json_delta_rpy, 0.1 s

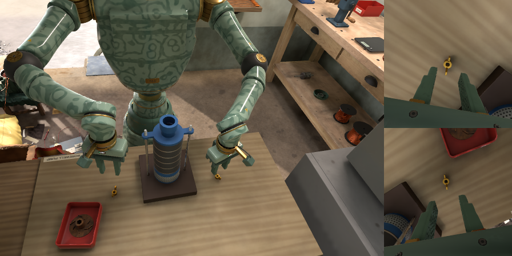R 572 -180 128, 9 -2 -100, -31 -95 -1, 36. L 591 175 73, 1 0 -100, 34 -94 0, 36. Base. Camera 998 -91 782, -63 22 -74, 23 97 10

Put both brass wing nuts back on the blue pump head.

{"right": {"position": {"x": 6.4, "y": -0.9, "z": -17.6}, "rotation": {"roll": 0.5, "pitch": 1.9, "yaw": -0.9}}}
